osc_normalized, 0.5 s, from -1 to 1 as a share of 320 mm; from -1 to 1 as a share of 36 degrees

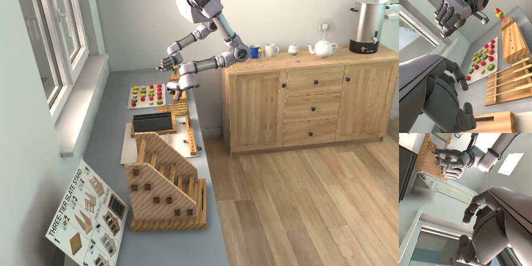R 245 -87 280, 96 26 -4, -24 93 28, 9, tips 16 29 108, 22 64 110, 5 43 74, -11 40 66, -27 38 59. L 213 116 174, 22 -31 -92, -18 92 -35, 11, tips 16 -28 108, 22 -64 110, 5 -43 74, -11 -40 66, -27 -38 60. Base. Camera 672 2080 1083, -25 -83 -50, -94 32 -6

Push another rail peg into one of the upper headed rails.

[0.000, 0.000, 0.000, 0.000, 0.000, 0.000, 0.81, 0.000, 0.000, 0.000, 0.000, 0.000, 0.000, 0.000, 0.000, 0.000, 0.000, 0.000, 0.000, 0.000, 0.000, 0.000, 0.000, 0.000, 0.000, 0.000, 0.000, 0.000, 0.77, 0.000, 0.000, 0.000, 0.000, 0.000, 0.000, 0.000, 0.000, 0.000, 0.000, 0.000, 0.000, 0.000, 0.000, 0.000, -0.075, -0.058, -0.087]
